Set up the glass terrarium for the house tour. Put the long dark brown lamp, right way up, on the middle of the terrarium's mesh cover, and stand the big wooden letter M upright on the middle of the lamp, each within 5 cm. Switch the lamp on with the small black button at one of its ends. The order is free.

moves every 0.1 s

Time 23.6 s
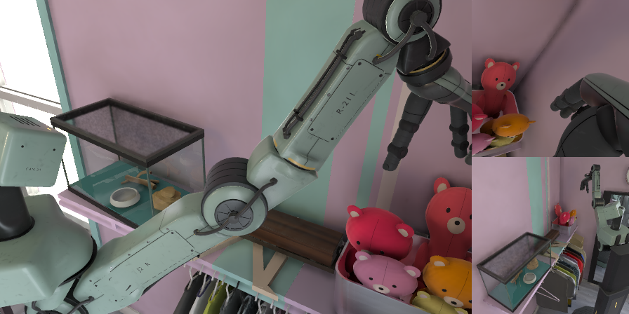C529 R578574389500600500597500525115t519487648i527625649m505626650r484626645e501586379

hold
R503502505501499499500
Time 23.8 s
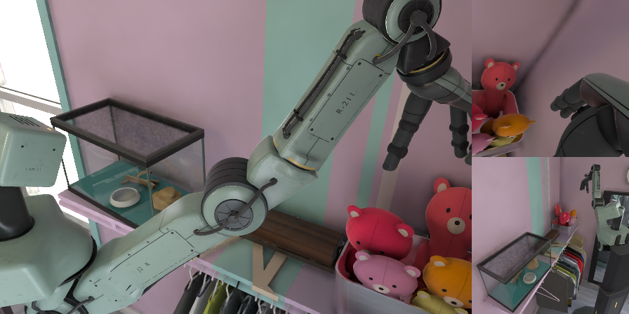C529 R578574389500600500597500525115t519487648i527625649m505626650r484626645e501586379

R507507513503496499500
R512513523505494498500
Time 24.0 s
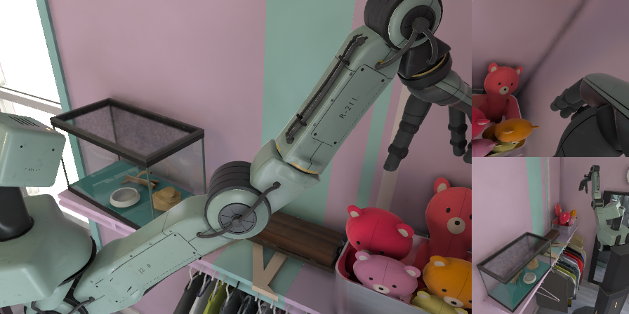C529 R580575393501600503596498529115t519487648i527625649m505626650r484626645e502588379

R516517531507492497500
R518522539509489496500
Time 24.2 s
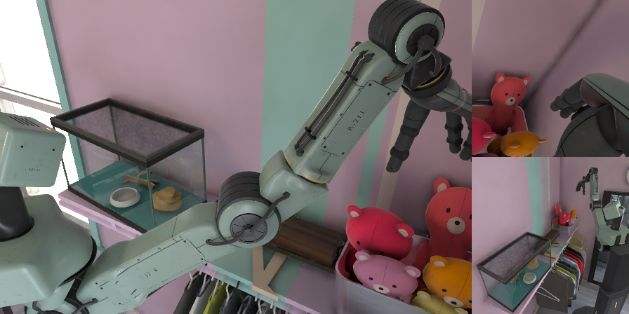C529 R584580401504600509593493535115t519487648i527625649m505626650r484626645e506594381

R517528545511488495500
R510531545510489494500
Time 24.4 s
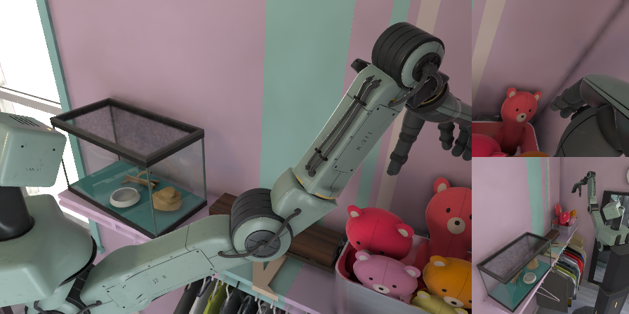C529 R588586411507598517589486543115t519487648i527625649m505626650r484626645e511604383

R503530541509490495500
R498530538508491496500
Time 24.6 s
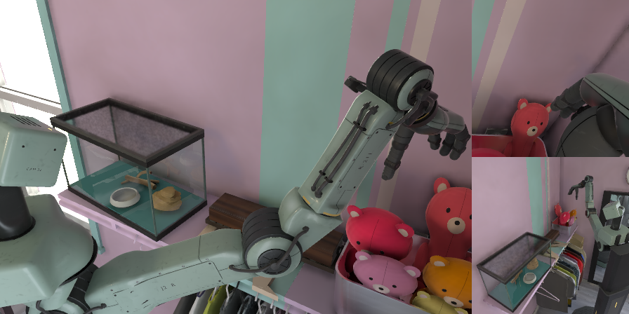C529 R588592420509597523585480548115t519487648i527625649m505626650r484626645e516616385

R492531536507492496500
R487532534506492495500
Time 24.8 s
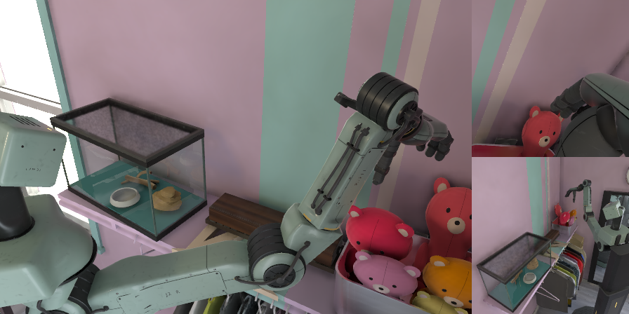C529 R586599428512595528582474552115t519487648i527625649m505626650r484626645e519628389

R484534535506492495500
R481536535506493496500
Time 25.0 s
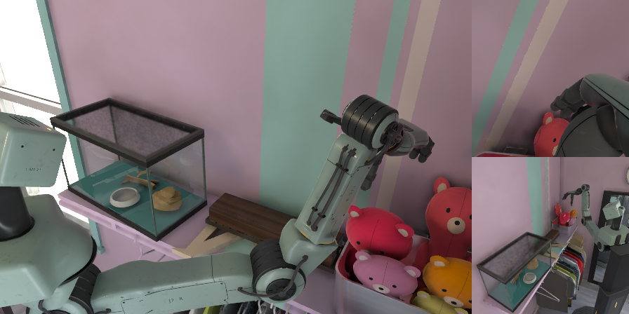C529 R582607436514593533577468555115t519487648i527625649m505626650r484626645e521640392

R477538536505493496500
R474540536505493495500
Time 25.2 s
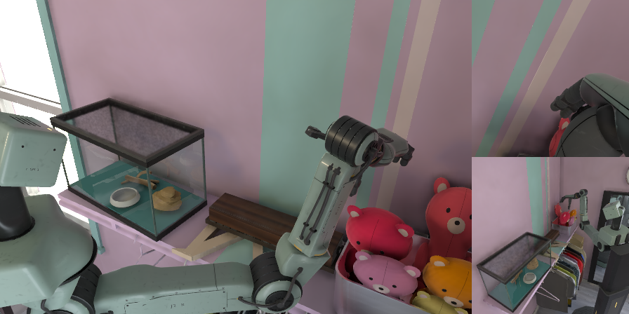C529 R577615444517591538573463557115t519487648i527625649m505626650r484626645e520653396

R471541536505493495500
R469542535504494496500
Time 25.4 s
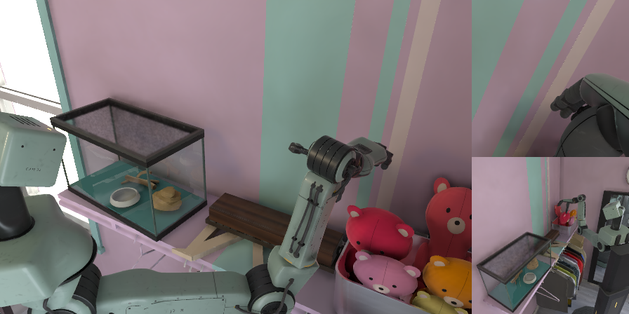C529 R572622450518589541570459559115t519487648i527625649m505626650r484626645e518666401

R468542534503494496500
R467541534503494496500
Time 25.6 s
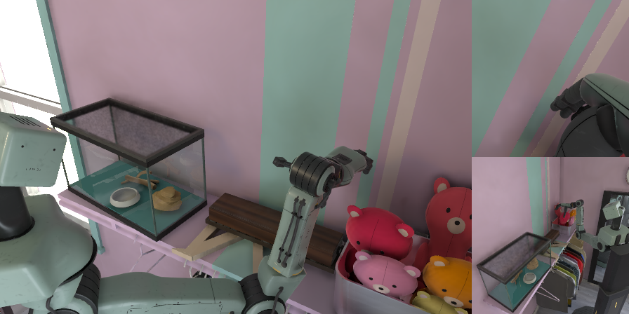C529 R565631458520588544565455560115t519487648i527625649m505626650r484626645e514678405

R466541534502494496500
R466541533501494497500
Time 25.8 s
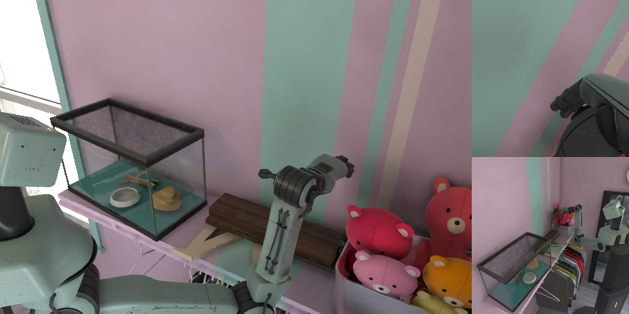C529 R558640466521586547561451562115t519487648i527625649m505626650r484626645e509689410

R466541533499494498500
R467541533498495498500
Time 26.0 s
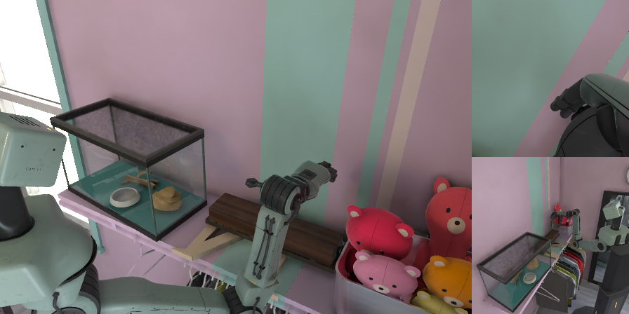C529 R550649473521586547557450565115t519487648i527625649m505626650r484626645e502698414

R467541534496495499500
R468540535492495500500
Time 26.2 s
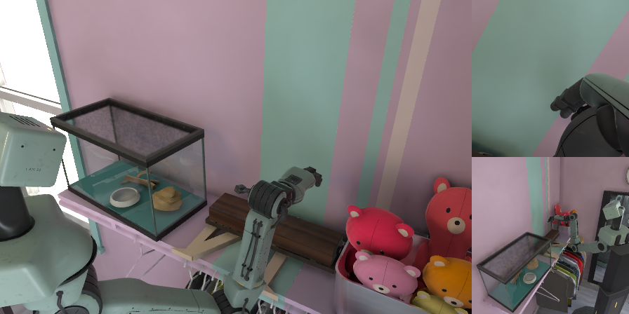C529 R541661482520587544554452569115t519487648i527625649m505626650r484626645e495706419

R471538534489495501500
R476536530487496502500
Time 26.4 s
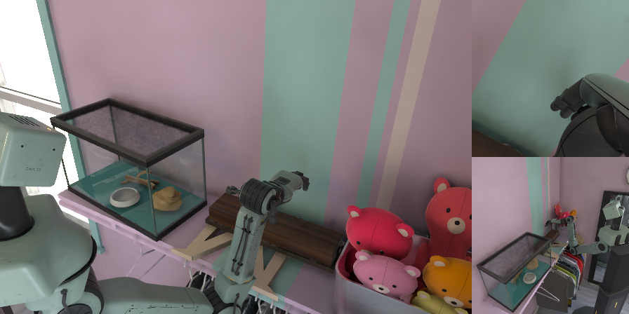C529 R535669489518591537552459575115t519487648i527625649m505626650r484626645e489710425

R481532525487496502500
R486524518489497502500
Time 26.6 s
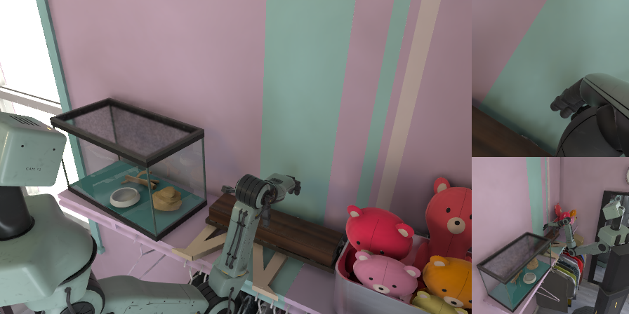C529 R531676494516594529550467580115t519487648i527625649m505626650r484626645e485711429

R491516511492499502500
R496507505496499501500
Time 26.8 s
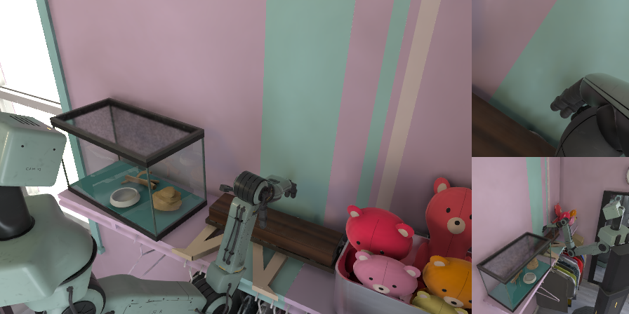C529 R529679496515596524550472582115t519487648i527625649m505626650r484626645e483711432

hold
hold
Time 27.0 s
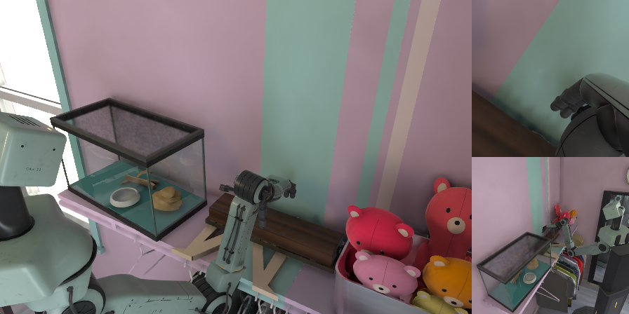C529 R529679496514596523549472582115t519487648i527625649m505626650r484626645e482711433

hold
R500500500
hold
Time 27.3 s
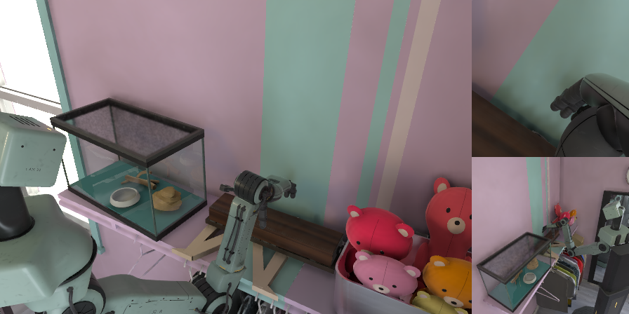C529 R529679496514596524549472582115t519487648i527625649m505626650r484626645e483711433

R500506502499500501500
R500513505498500502500
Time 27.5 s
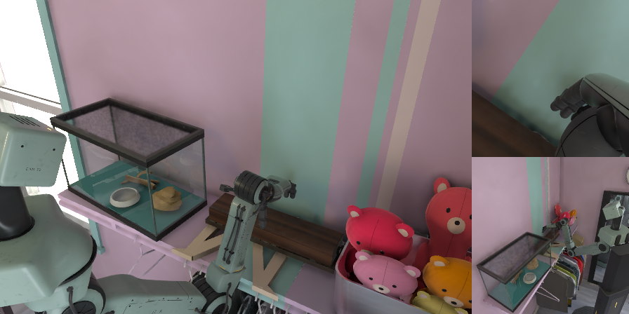C529 R529680496514596523550473583115t519487648i527625649m505626650r484626645e482711433

R500520506497500502500
R500525505496499502500
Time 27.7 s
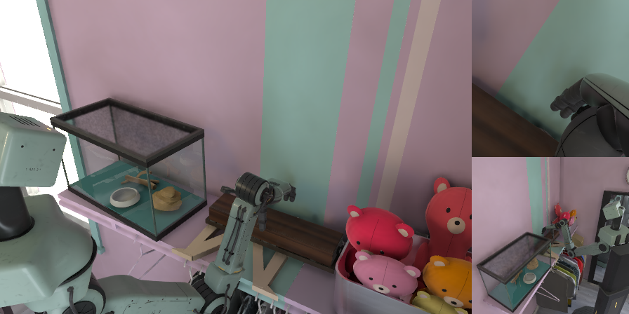C529 R529683497513597522550475583115t519487648i527625649m505626650r484626645e481712433

R500526503496499502500
R500525501496500502500
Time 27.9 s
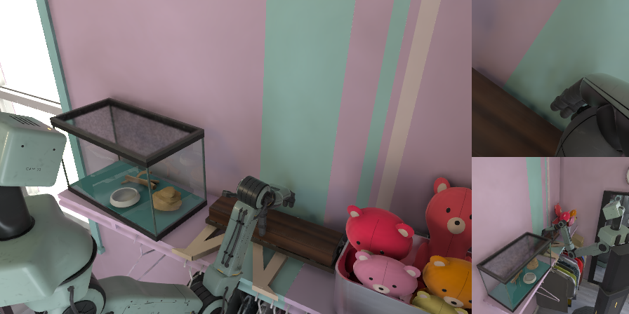C529 R529691498510598518550479584115t519487648i527625649m505626650r484626645e479715432

R500522500497500502500
R500519500497500502500
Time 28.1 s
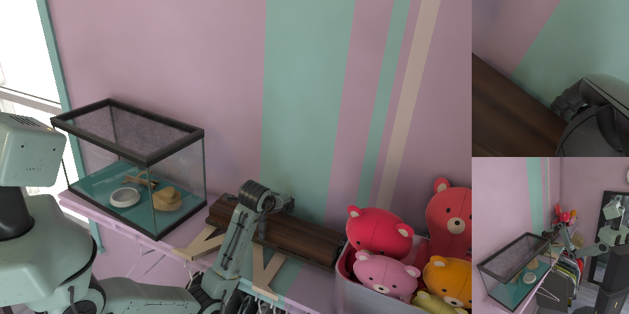C529 R529696498509598515550482585115t519487648i527625649m505626650r484626645e477717431

R500512500
hold
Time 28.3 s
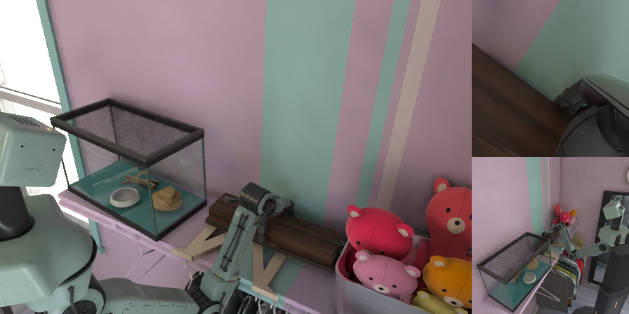C529 R529698498508599514550484585115t519486647i527628648m505626650r484626645e477717431

Ri500497501
hold
Rm500499500r500499500
Rm500495500r500496500
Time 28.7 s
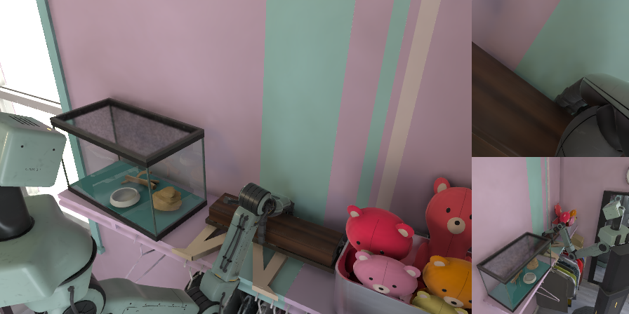C529 R529698498508599514550484585115t519486647i527627648m505626650r484626645e477718431

Ri500498501r500495500
Rm500495500r500495500
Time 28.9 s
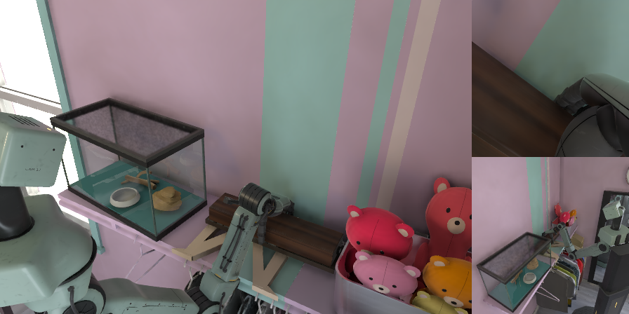C529 R529698498508599514550484585115t519486647i527628648m505622650r484622645e477718431

Rm500495500r500495500
Rm500495500r500495500
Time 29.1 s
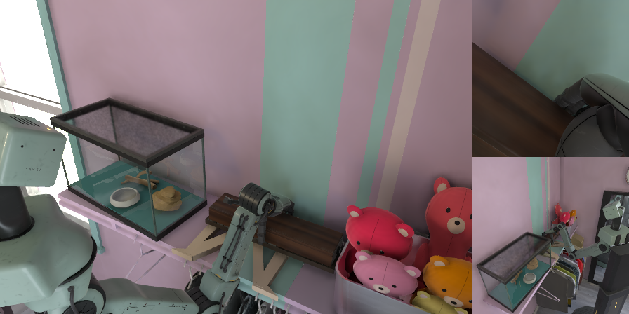C529 R529698498508599514550484585115t519486647i527628648m505619650r484619645e477718431

Rm500495500r500495500
Rm500495500r500495500
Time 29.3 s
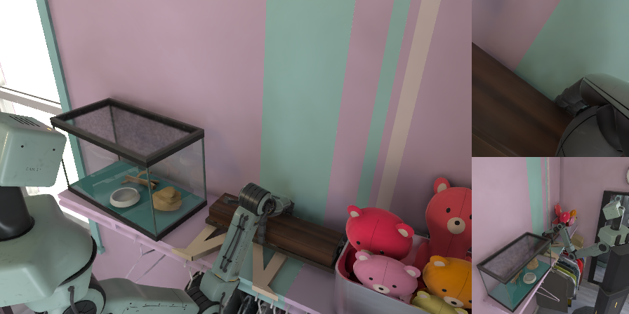C529 R529698498508599514550484585115t519486647i527627648m505615650r484615645e477718431

Rt500504501i500496501m500499500r500499500
Rt500520504i500488503m500496500r500498500
Rt501535505i499480505m500491500r500497501
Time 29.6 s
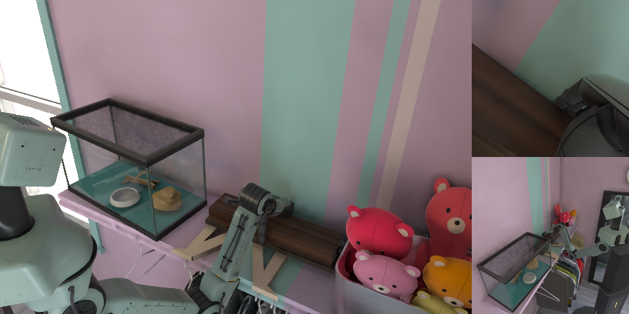C529 R529698498508599514550483585110t520491648i527626649m505614650r484615645e477717431

Rt501540504i499475506m500489500
Rm500489500r500496501
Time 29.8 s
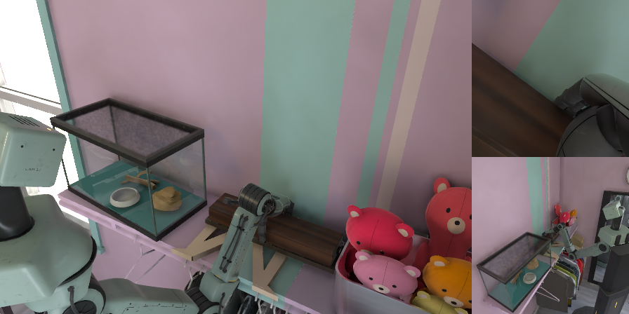C529 R529698498509599515550483585106t520494649i527624649m505614650r484615646e476718430

Ri500476505r500494500
Rm500488500
Rt500535503r500493500
Rr500494501
hold
R500500500
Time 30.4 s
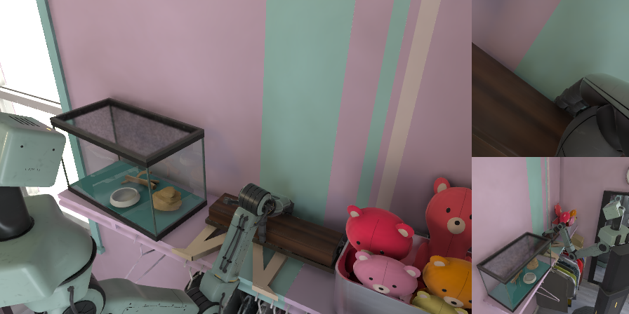C529 R529698498509599515550483585105t520494649i527624649m505614650r484615646e476718430

R500494500e500492501
R500486500e500484501
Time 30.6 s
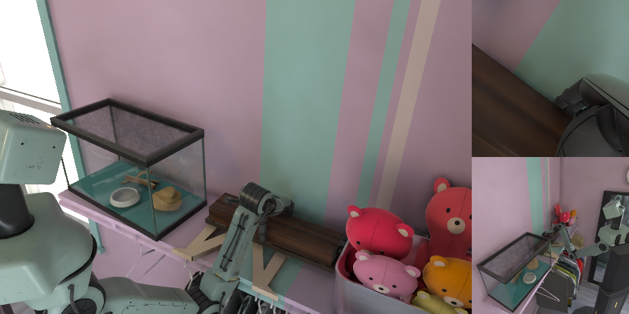C529 R529698498508599514550484585105t520494649i527623650m505614650r484615646e476717430

R500478500e501478502
R499469499e504473504
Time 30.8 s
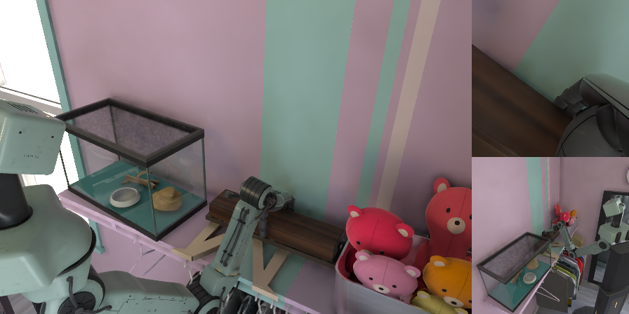C529 R529692498508599513550485585105t520494649i527623650m505614651r483615646e476712430

R499469498e504473504
R499474499e502477502
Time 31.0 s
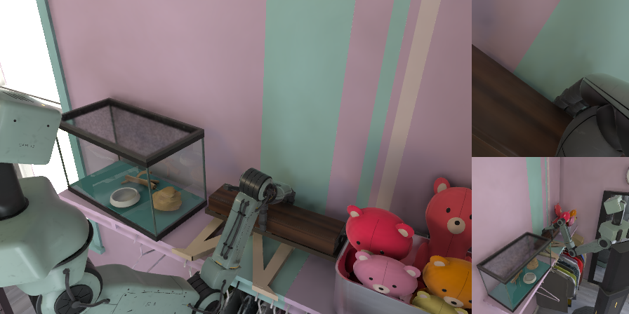C529 R529686498508599513550484585105t520494649i527623650m505614651r483615646e477707431

R500478499e500479501
R500476500t499534503r501494500e501478501
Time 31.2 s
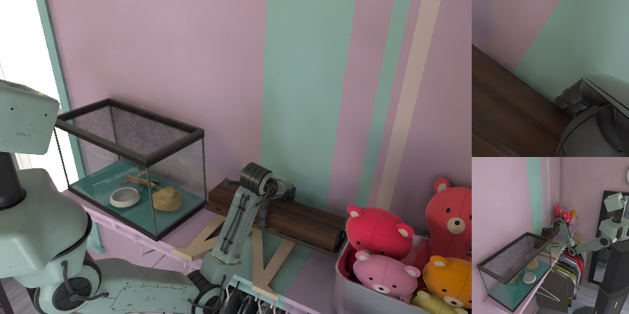C529 R529682498508599513550485585105t520494649i527623650m505614651r484615646e477702431

R499476499e500478501
R499476499e500478501
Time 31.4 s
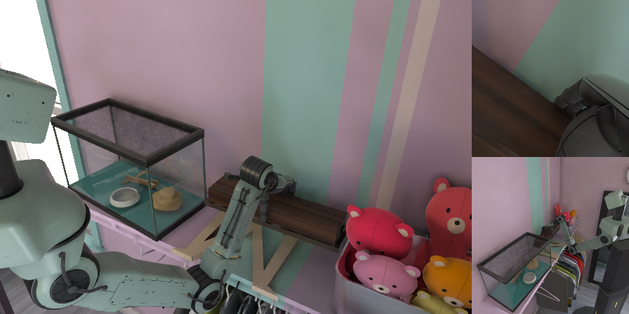C529 R529677498508599514550484585105t519494649i527623650m505614651r484615646e477697431

R499477499e500478501
R499476499e501478501
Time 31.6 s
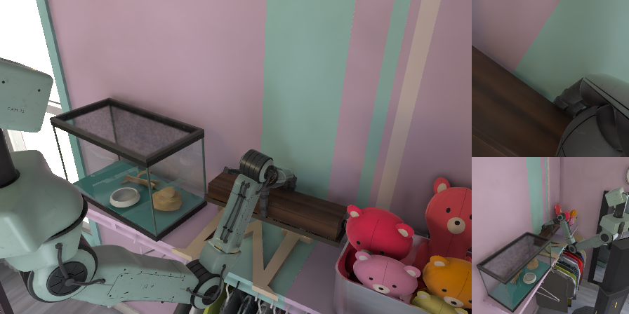C529 R529673498508599514550484585105t519494649i527623650m505614651r484615646e477693431

R499477499e501479501
R500478499e500479501
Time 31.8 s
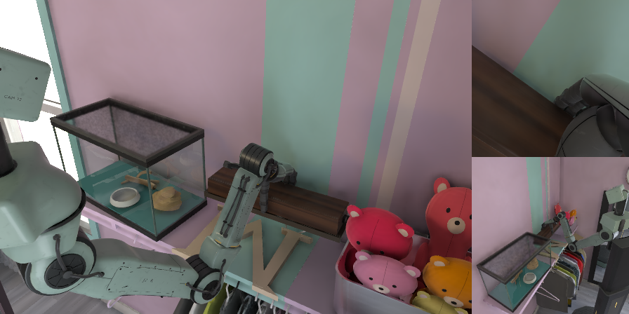C529 R529668498508599514550484585105t519494649i527623650m505614651r484615646e477688431

R500478499e500479501
R499479499e500480500
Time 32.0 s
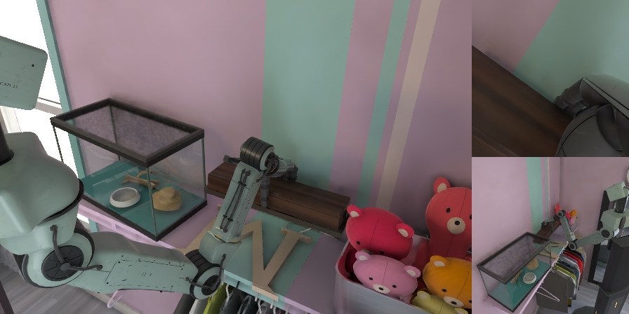C529 R529663498508599514550484585105t519494649i527623650m505614651r484615646e477684431

R499483499e498483499
R499490499e497491498
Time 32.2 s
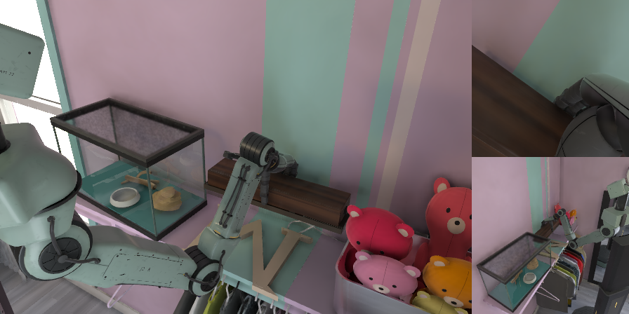C529 R529661498508599514550484585105t519494649i527623650m505614651r484615646e477680431

hold
hold
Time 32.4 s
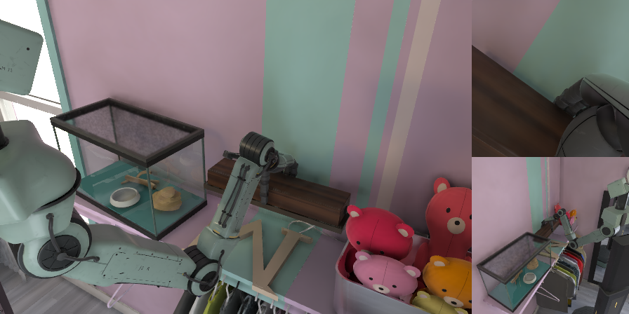C529 R529661498508599514550484585105t519494649i527623650m505614651r484615646e476680430

hold
hold
